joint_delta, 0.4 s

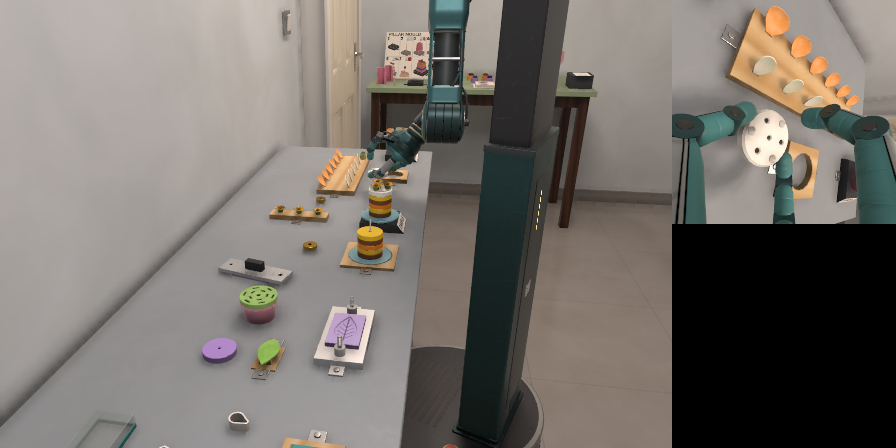R joints 67 -31 123 42 -107 -8, 292 -70 81, 78 -12 -61, 18 -90 40, 54, tips 0 -38 152, 24 14 150, -35 20 152. Torso joints 772. Base. Camera -411 1268 560, 49 -78 -40, -85 -53 -1

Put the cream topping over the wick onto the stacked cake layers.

R279637474531537710486t500509498i500500500m512493497 B500500500
